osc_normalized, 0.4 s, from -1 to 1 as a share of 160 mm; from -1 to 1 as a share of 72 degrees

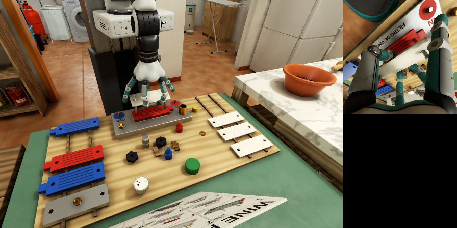R 445 -101 116, 3 -1 -100, 97 -25 3, 47, tips 0 -27 144, 100 -32 140, 19 27 146, -20 27 146, -89 -29 145. Base. Camera 914 -367 481, -61 48 -63, 60 80 3

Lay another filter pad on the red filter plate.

[-0.001, -0.005, 0.020, 0.000, 0.000, 0.000, 0.38, 0.000, -0.033, 0.011, 0.023, -0.008, -0.020, 0.014, 0.017, 0.009, -0.016, 0.021, 0.008, -0.056, -0.023, -0.032, 0.000, 0.000, 0.000]
